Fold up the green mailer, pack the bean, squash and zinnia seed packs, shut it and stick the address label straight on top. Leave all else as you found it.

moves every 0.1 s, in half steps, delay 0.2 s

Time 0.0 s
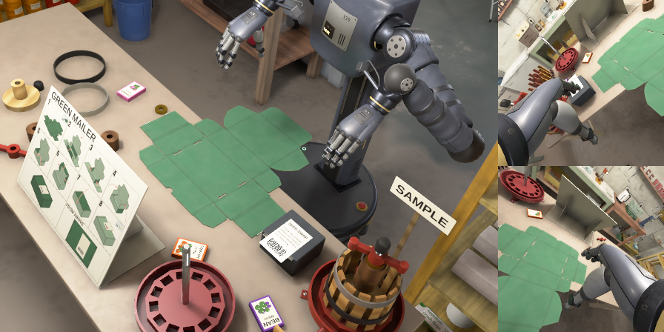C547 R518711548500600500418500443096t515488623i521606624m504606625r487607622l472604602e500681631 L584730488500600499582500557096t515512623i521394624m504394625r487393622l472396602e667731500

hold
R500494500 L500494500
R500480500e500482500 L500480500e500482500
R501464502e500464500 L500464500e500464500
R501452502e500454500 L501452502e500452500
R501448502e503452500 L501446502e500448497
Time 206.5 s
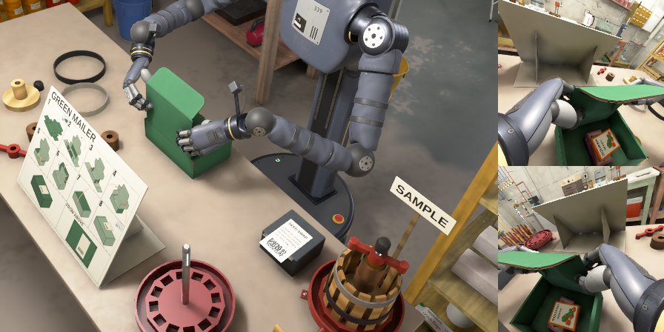C547 R457748539557559443430499429001t516541623i521556624m505556623r488557621l473557609e476739656 L483748513446559560574500567003t514458621i520440624m504439624r488439622l473438609e601754502

Lt504482492i500514495m500506498r500506498l500502500
hold
Ri499491497r500496498 Lm500506498r501504498
L497502503501500498500
hold
hold
L497502503500500500500t504480492i499514495m501507497l500501500
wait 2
R504512495t498514494i500493498m500491495r500497499 L496504502t504485494i500511496m500505498r500502499
R504508483503494500500t499505498i500498499m500497498r500499500 L487504494501508498500t501495498i500504499m500502499r500501500
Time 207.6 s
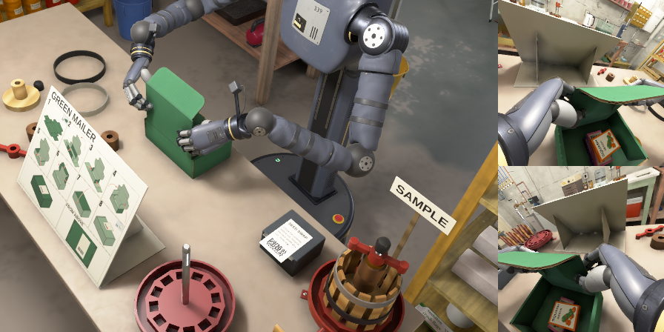C547 R457748539557559443430499429001t515541623i520556624m505556623r488557621l473557609e476739656 L483748513445559560574500567002t514458622i520441624m504441624r488441621l473441609e601754502

R506502468501488498500t500499500i500501500m500501500r500501500l500501500 L480504486501516498500t500501500i501500500m500499500r500499500l500499500e487476473
R509500474501482498500t500498500i500502500m500502500r500503500l500503500 L486502488500518500500t500502500i500498500m500498500r500498500l500497500e491474471
R510502488500478500500t501500500i500501500r500502500l500501500 L498502499500520500500t501500500i500500499m500499500r500499500l500499500
R507500504500478500500t501500500i500501500m500502501r500502500l500502500 L507502504500522500500t501500500i500499500m500498500r500498500l500498500
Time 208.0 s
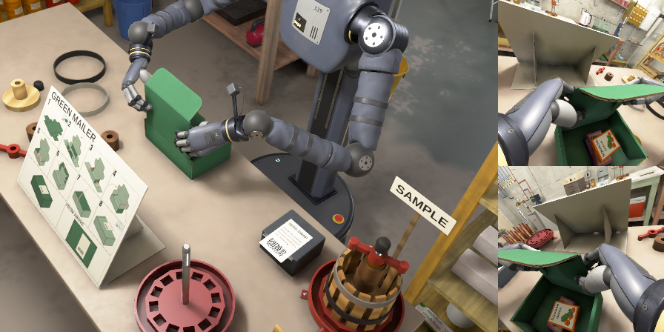C547 R456748537559559445432500426003t515539623i520557625m505556622r488556621l473557609e475739652 L481748511449559563577500563004t513460622i520441625m504440624r488441621l473441609e599752499

R505498510500478500500t501496500i500504500m500505501r500505500l500505500 L512500505500524500500t500503500i500496500m500496500r500495500l500496500
R501498511500482500500t501486500i500512500m500512501r500512501l498514500 L513500500500518500500t501514501i500489501m500490501r500491500l499488500
R497500516500488500500t501491500i500507500m499506501r500505501l500508500 L517502496500512500500t501512501i500492500m500495501r500495500l500493500
R492500525t501484500i500513500m499512502r500510500l500512500 L525500490500504500500t501518501i501487500m500492501r500491500l500490500
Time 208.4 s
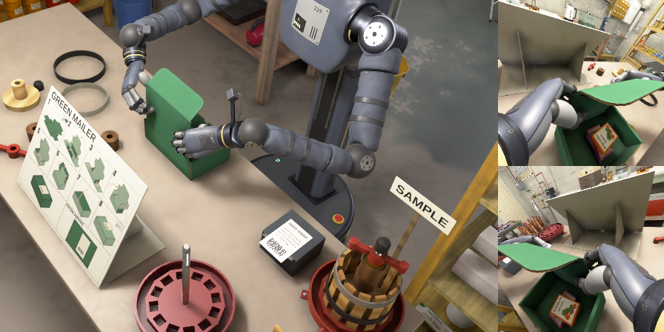C547 R458748537568559456445500416010t515535624i521561625m505560623r488560621l473560609e474738648 L482748512460559570587500550010t514463622i520437625m504438624r488438621l473438609e599748495

R487500531500504500500t500489500i500504500m499505501r500505500l501505500 L531500485500496500500t501513501i501495500m500497500r500495500l500495500
R477500539500518500500t500492500i500504500m500506500r500507500l500506500 L538500474500482500500i501497500m500495500r500494500l500494500
R470500541500528500500t499500500m500502500l500503500 L537500469500472500500t500500501i500502500
R479498527500520500500t500502501 L525500480500480500500t500497500
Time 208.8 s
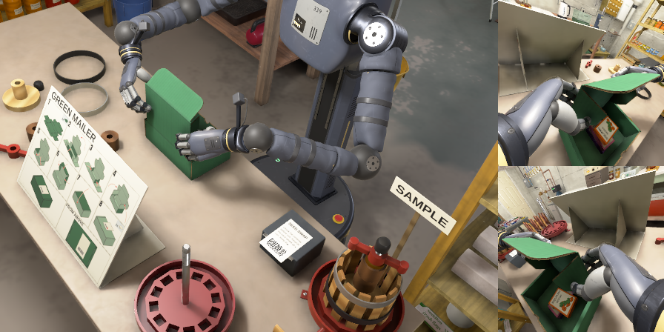C547 R457748541569559459448500414039t516519624i521574625m504572625r488571621l473574609e474737650 L487748510463559572588500547040t515481624i521424625m504428625r488428621l473426609e603747494

Rt500503501
Lt500498500
hold
L500500500
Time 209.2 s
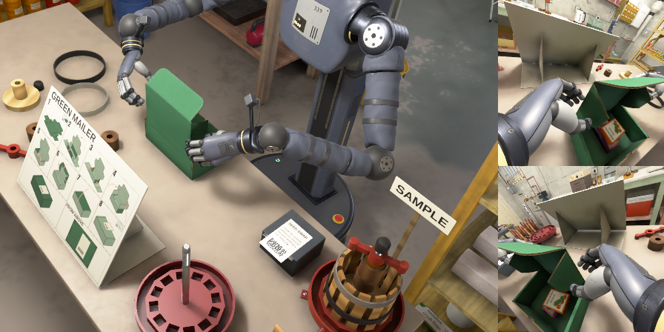C547 R452748547563559450437500422040t515519624i521574625m504574625r488574622l473577609e475737658 L493748505453559566581500558041t515482624i521425625m504426625r488425621l473423609e611748494

hold
R502498501 L503498500
R503498503 L503498500
R503498503
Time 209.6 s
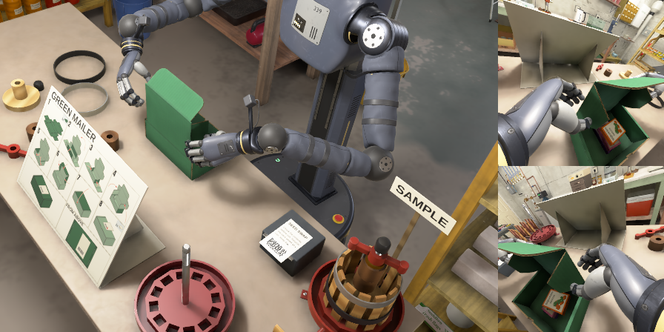C547 R452748547563559450438500422039t515520625i521574625m504574625r488574622l473577609e475737658 L492748505453559566581500558040t515481625i521426625m504426625r488425621l473423609e611748494

hold
hold
hold
R479480519 L511492491
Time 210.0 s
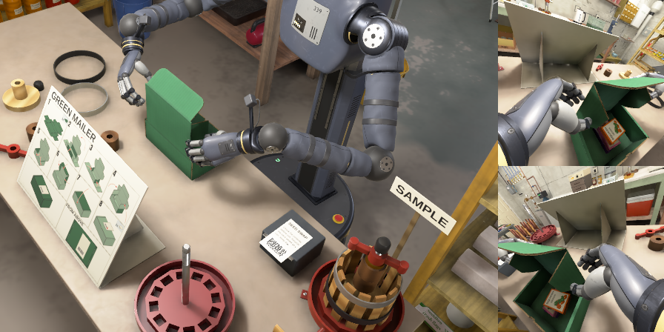C547 R453748547563559450438500422039t515520625i521574625m504574625r488574622l473577609e476737659 L493748505453559566581500558040t515481625i521426625m504426625r488425621l473423609e611748494

R457460532502500501500t500502500i500498500m500498500r500498500l500498500e484470513 L520484480
R456452512510500506500t500506499m500499500 L525478474
R469454478519500511500t500501500m500498500 L524482475t500504500i500496500m500496500r500496500l500495500
R478452455525500514500t500506499i500498500 L517496480500504500500t500513500i500487500m500487500r500487500l500487500
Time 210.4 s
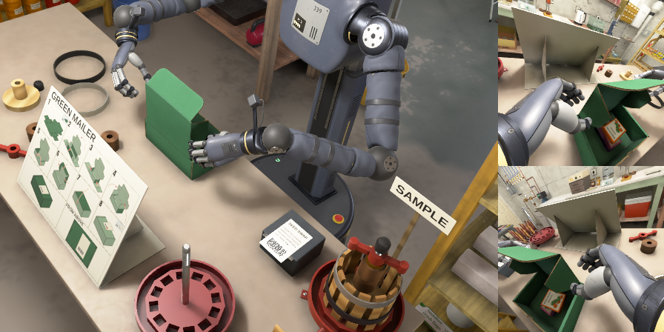C547 R447742551563560450437501422038t515521625i521573625m504573625r488573622l473576609e474734660 L495745502453559566581500558040t515481625i521426625m504426625r488425621l473423609e613746493

R487452447526500512500t500498500i501500500 L509510487501508498500t500521500i500480500m500480500r500480500l500485498
R499454449525498514500 L504518493500512497500t500524500i500479501m500475500r500477501l500484495
R512456452527498515500 L500522500498512496500t500520498i500481499m500480500r500483500l500489495
R522456453527500515500 L499526502501512496500
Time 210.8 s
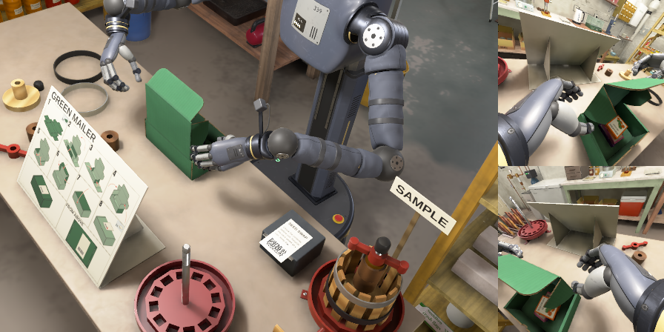C547 R443733542557573463437509423033t515524624i521572625m504572625r488572622l473575609e466724648 L499745499456559568584499555072t515496625i521409626m504410626r488409622l473409609e616744491

R533456452525500514500 L499526502501514496500r500494499
R543460453525500514500 L498526499500514497500l499494497
R550462454525500514500 L500526500500512497500l499494497
R558466454525498514500 L499526502500512497500l499494497
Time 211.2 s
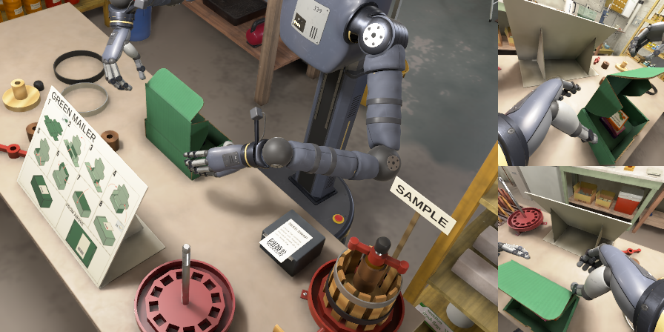C547 R448724532549585479436518425035t515522624i522572625m504572625r488572622l473575609e462713633 L499751499465560572589496546096t515512623i521395624m504394626r487395622l473403606e613744491

R563468454526498512500 L499526502498514496500
R567472455526498512500 L498526499498514496500
R569476456525498514500 L498526499500512497500l500499499
R568482458525500514500e528450424 L499528502500512497500
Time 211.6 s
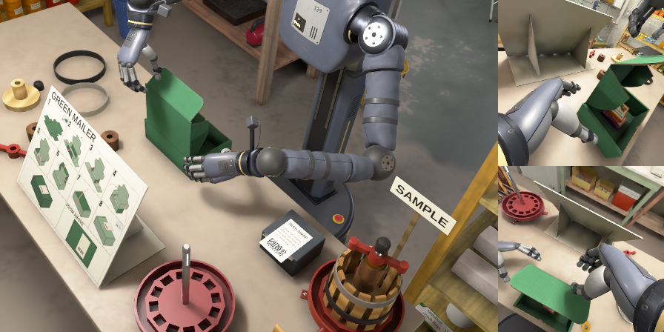C547 R460717523540591497435526429035t515522624i522572625m504572625r488572622l473575609e463702617 L499757499474562574593494537096t515512623i521395624m504394626r487393622l472396603e610744491

R568488458526500512500e533440428 L499526502501512496500
R562496458526498512500e540438429 L499526502501512496500
R554500462524498512500e543446434 L499524502500512497500
R532500478515500507500e530468459 L500514500498508499500
